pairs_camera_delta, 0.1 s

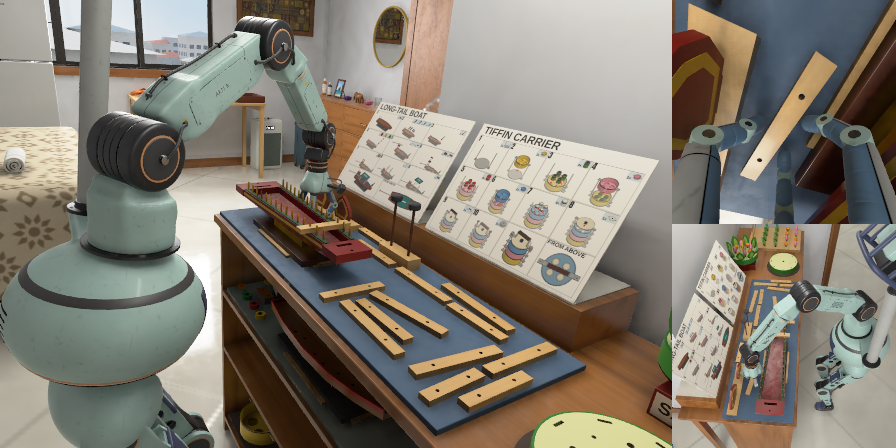R -63 -11 1397, -7 94 34, -93 7 -37, 48, tips 0 -32 146, 27 16 146, -27 16 146. Base. Camera 501, 7 -94 -34

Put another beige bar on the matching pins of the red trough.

rotation rx=+0.1 ry=+0.0 rz=+0.0 grip=-3 thumb thumb_x=+0 thumb_y=+4 thumb_z=+0 index index_x=-4 index_y=-2 index_z=+0 middle middle_x=+4 middle_y=-2 middle_z=+0
